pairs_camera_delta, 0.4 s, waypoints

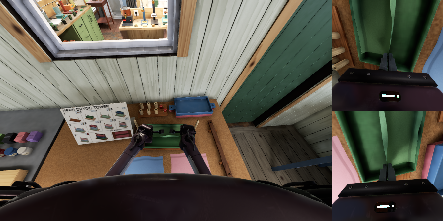R 121 187 814, 0 35 94, 0 -94 35, 2. L -113 187 814, 0 35 94, 0 94 -35, 2. Base. Head 0 54. Camera 842, 0 -58 -82

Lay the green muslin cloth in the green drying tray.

R: position x=+0 y=+21 z=+1 rotation rx=-0.9 ry=+0.3 rz=+0.5 grip=+3 | L: position x=+0 y=+21 z=+1 rotation rx=-1.3 ry=+0.0 rz=+0.0 grip=+3 | base forward=+0 left=+0 turn_left=+0.0
